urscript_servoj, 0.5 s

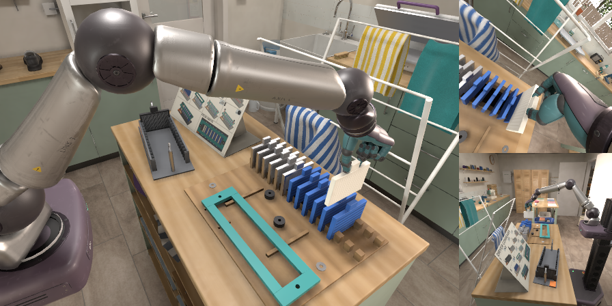R joints 24 46 12 60 7 41 -26, 734 -151 238, 0 0 -100, 100 8 0, 15, tips 15 24 124, 15 63 126, 7 45 63, -10 41 57, -22 41 51. Torso joints 792. Base. Camera 257 -480 639, 35 72 -59, 90 -44 0
servoj([0.4122, 0.7942, 0.2145, 1.0396, 0.1199, 0.7180, -0.4571])
rq_move(216)
set_thumb([0.015, 0.024, 0.124])
set_index([0.015, 0.063, 0.126])
set_middle([0.007, 0.045, 0.063])
set_ring([-0.010, 0.041, 0.057])
set_little([-0.022, 0.041, 0.051])
set_torso([0.792])
set_base([0.000, 0.000, 0.0000])

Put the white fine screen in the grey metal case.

servoj([0.1430, 0.5465, 0.1037, 1.4343, 0.0430, 0.5207, -0.1573])
rq_move(254)
set_thumb([0.017, 0.044, 0.119])
set_index([0.018, 0.045, 0.120])
set_ring([-0.011, 0.043, 0.056])
set_little([-0.021, 0.041, 0.051])
set_base([0.000, 0.000, -0.0001])
